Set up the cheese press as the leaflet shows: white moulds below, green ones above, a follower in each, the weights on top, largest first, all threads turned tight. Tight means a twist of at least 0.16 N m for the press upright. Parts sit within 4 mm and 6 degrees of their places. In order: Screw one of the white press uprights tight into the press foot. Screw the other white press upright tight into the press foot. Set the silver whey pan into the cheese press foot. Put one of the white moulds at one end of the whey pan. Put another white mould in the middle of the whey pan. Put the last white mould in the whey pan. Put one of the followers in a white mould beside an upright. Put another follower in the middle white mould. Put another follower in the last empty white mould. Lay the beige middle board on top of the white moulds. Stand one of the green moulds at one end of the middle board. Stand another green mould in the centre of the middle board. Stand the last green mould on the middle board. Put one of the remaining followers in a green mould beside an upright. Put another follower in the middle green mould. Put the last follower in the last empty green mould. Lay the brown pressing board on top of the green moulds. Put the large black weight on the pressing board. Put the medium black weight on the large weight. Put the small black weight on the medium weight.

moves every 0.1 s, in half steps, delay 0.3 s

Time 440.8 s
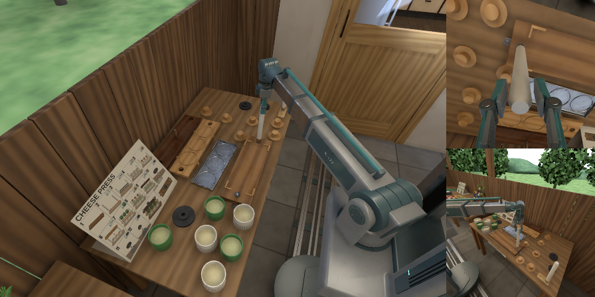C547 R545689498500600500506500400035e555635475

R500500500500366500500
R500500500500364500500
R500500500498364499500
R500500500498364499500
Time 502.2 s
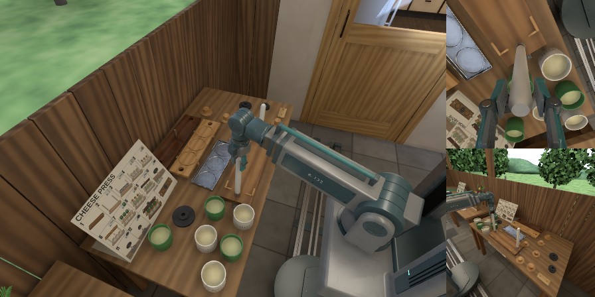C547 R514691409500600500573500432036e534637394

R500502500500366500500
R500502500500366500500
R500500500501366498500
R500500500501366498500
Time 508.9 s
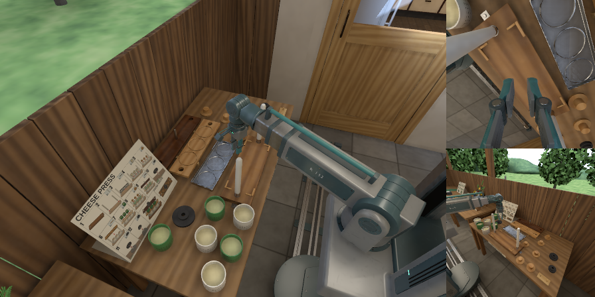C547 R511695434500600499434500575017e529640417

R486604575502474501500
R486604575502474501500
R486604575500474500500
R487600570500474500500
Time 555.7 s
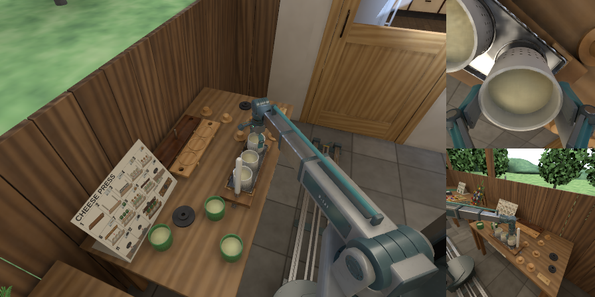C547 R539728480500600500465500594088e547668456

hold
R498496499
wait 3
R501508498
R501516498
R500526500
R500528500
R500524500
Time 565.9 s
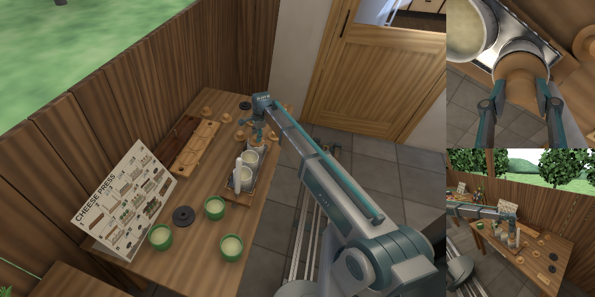C547 R539721480500600500465500594038e547661457

R500510500
R500504500
hold
hold
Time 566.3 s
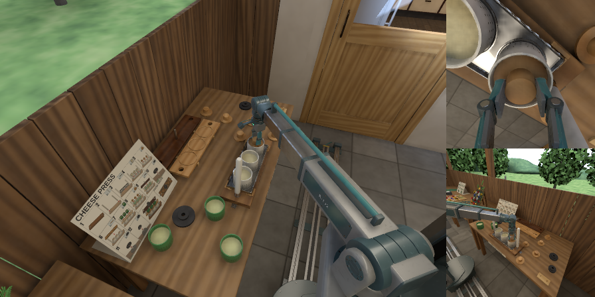C547 R539726480500600500465500594038e547666457

hold
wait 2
R500486500
R501470498500502500500
R507442495500510500500
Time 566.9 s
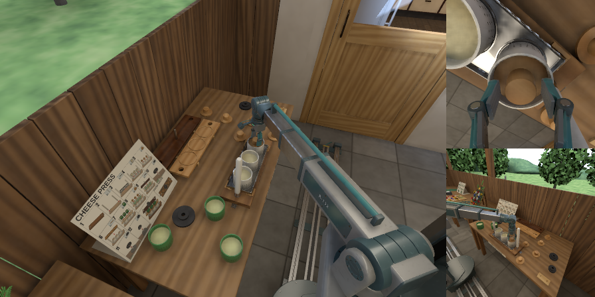C547 R539726480500600500465500594055e547666457

R518426489500518500500
R542436476500526500500
R568462467500530500500
R591498483500532500500
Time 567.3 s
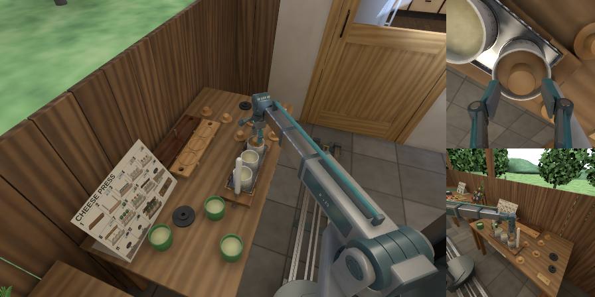C547 R539719480500600500468500595055e547662456

R602522514500534500500
R597538550500534500500
R588546573500532500500
R568552590500532500500
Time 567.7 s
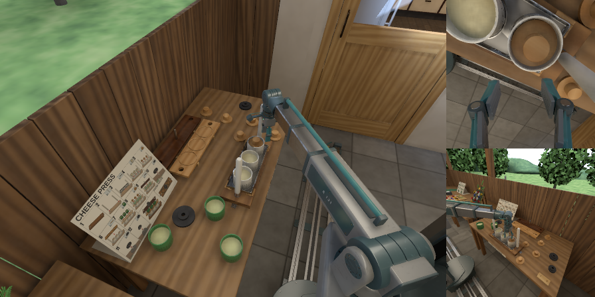C547 R552713476500600500486500599055e556655452

R551558600500532500500
R532560607501532498500
R521562608500530497500
R512558605500530497500
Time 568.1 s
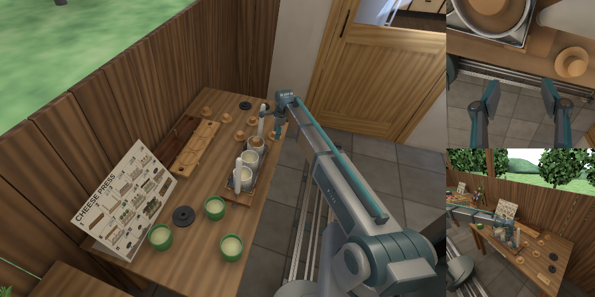C547 R566722489499600500506500600055e570661462

R509556597500528500500
R505546573502522501500
R504534548502514501500
R500516524
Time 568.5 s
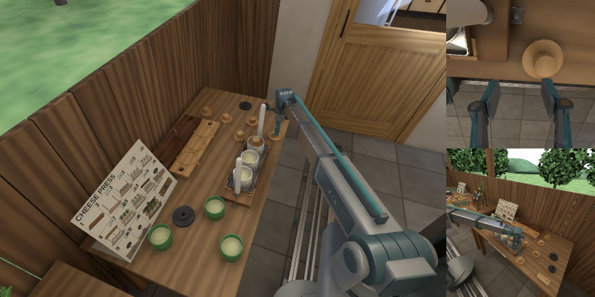C547 R570731506500600500523500597055e573671481

hold
hold
hold
R500508500
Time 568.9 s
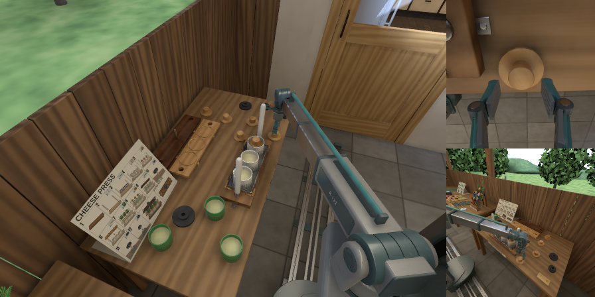C547 R571738516500600500533500594055e574677492

R500518500
R500530500
R500538500
R500536500
R500526500
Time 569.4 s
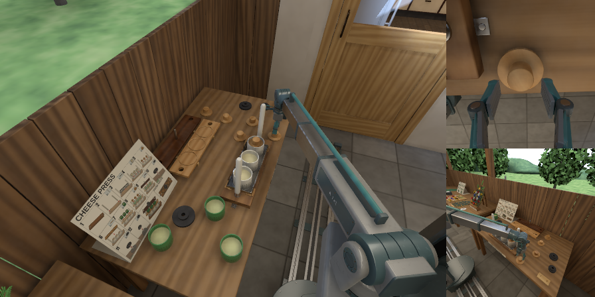C547 R571739516500600500533500594055e574678492

R500514500
hold
hold
R500502500500502500460
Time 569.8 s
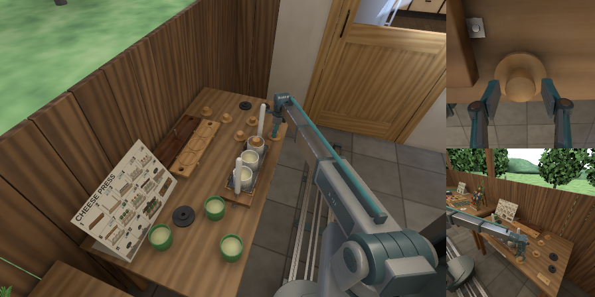C547 R571745516500600500533500594055e574684492

R500500500498502499460
R500500500500500500460
R500500500500500500460
R500500500500500500490
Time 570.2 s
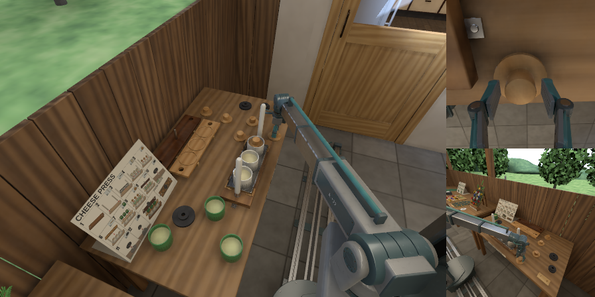C547 R571746516500600500533500594054e574684492

R500500500500500500490
R500500500500500500490
hold
hold
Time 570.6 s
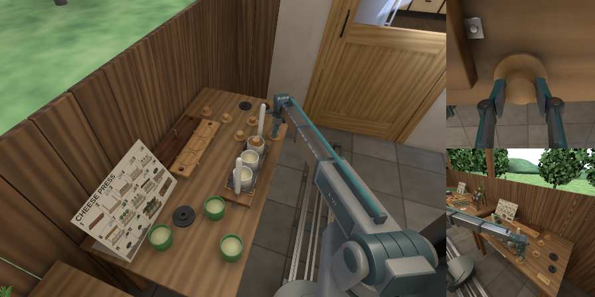C547 R571746516500600500534500594038e574684492

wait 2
R500486497
R500468494
R500440479
R500416460
R500402436
R497402418
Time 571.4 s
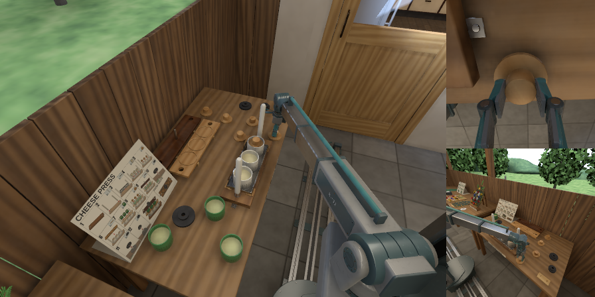C547 R571744516500600500534500594038e574682492

R490406407
R483412403
R471418401
R460426402
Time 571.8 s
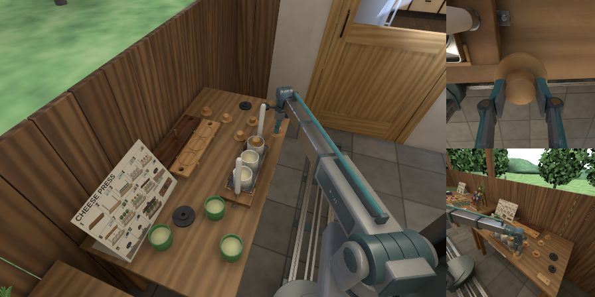C547 R571730508500600500534500594038e574668482

R443442401
R429458402
R416478404
R408494410
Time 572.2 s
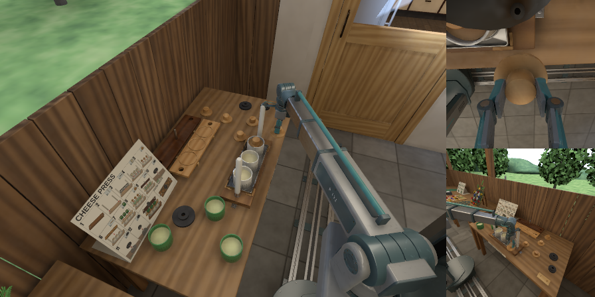C547 R566713489500600500534500594038e571655464

R402506415
R399516418
R402526424
R410532430
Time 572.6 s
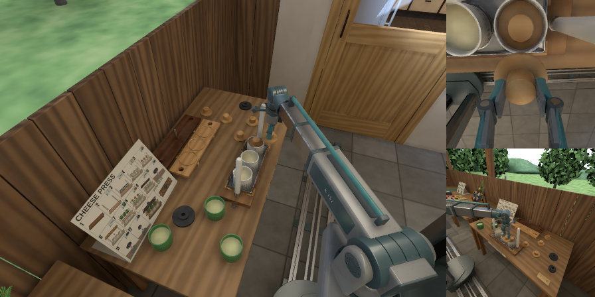C547 R552708472500600500534500594038e559651447

R432532450
R456528468
R481518486
hold
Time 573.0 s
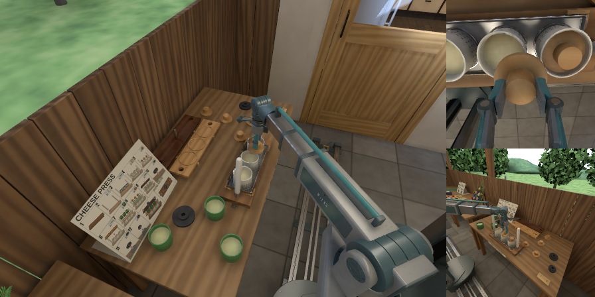C547 R535712458500600500534500594038e544654435

hold
hold
R500508500
R501518498
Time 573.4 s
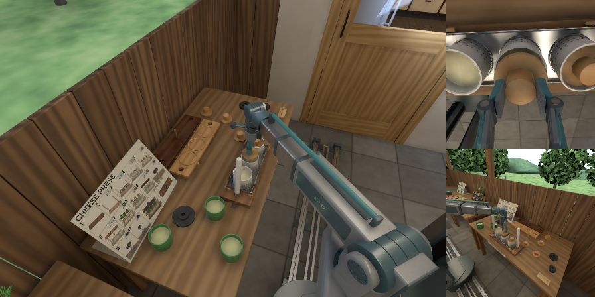C547 R529716454500600500534500594038e540657431

R501530498
R500534500
R500534500
R500532500
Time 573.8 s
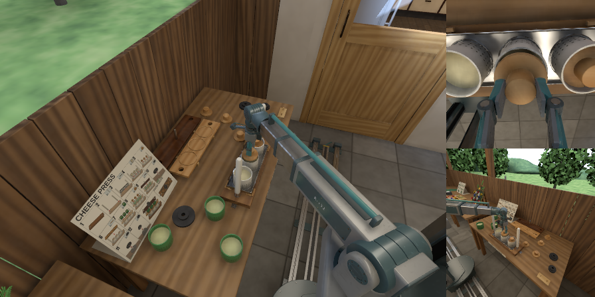C547 R529718453500600500534500594038e540658431

R500526500
R502518501500500500516
R502510501
R500506500
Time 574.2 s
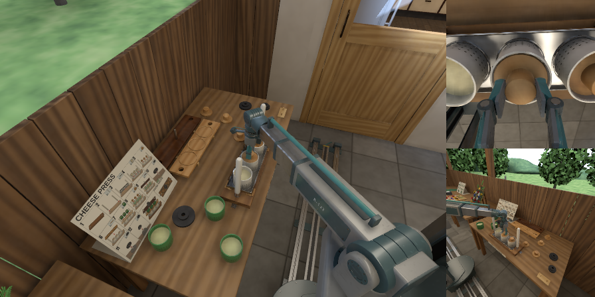C547 R529724453500600500534500594038e540663431

hold
hold
R500500500
hold
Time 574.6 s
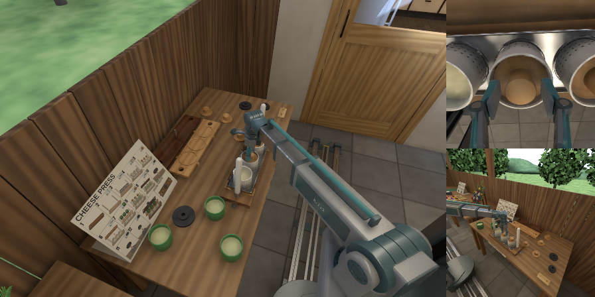C547 R530726454500600500534500594053e540666431

hold
R500486500
R500470500
R498444506500506500500
R493428518500514500500
R485438545500520500500
R477464573500524500500
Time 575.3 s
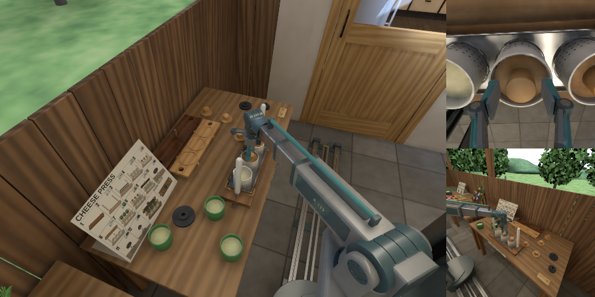C547 R529724454500600500534500594055e540664431

R470500596500524500500
R468524607500524500500
R470540611500524500500
R474548613500524500500
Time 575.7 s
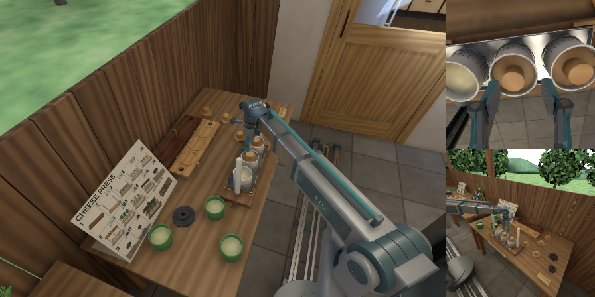C547 R527713460500600500543500590055e538655437

R477552612500524500500
R481554611500524500500
R484554610501524498500
R488556609501524498500
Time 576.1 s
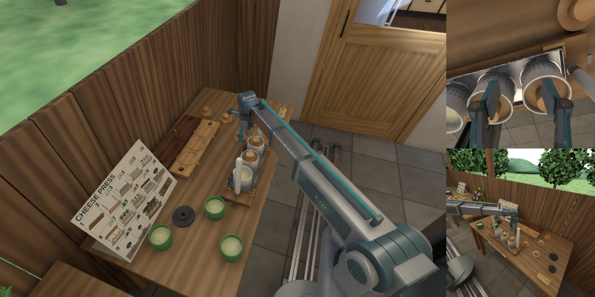C547 R522719480500600500556500583055e532660457

R495558601500522500500
R501556591502520501500
R504546569502516501500
R505534546502512501500
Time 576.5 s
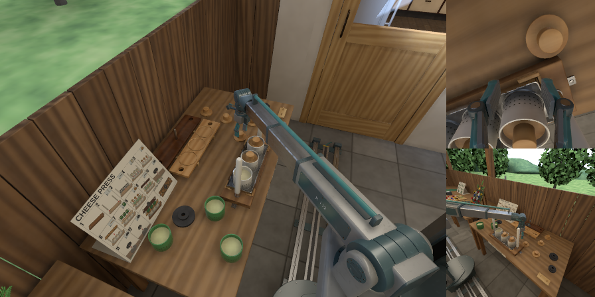C547 R519729499501600500568500573055e528669477

R503516524
hold
hold
R500500500
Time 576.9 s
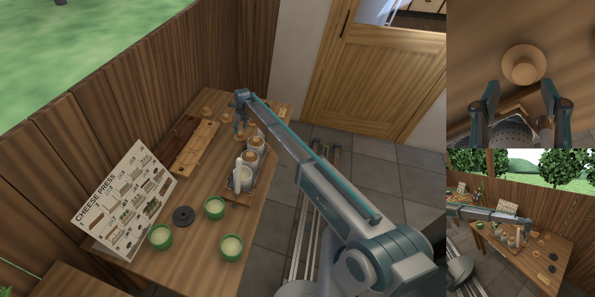C547 R519737513500600500575500566055e528677490

hold
R500502500
R500508500
R500516500
R500528500
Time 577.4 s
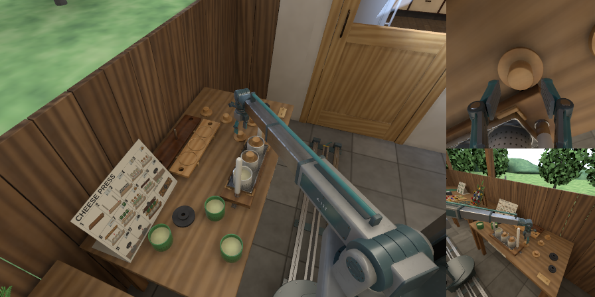C547 R519738514500600500576500565055e528678491

R500538500
R500536500
R500528500
R500514500
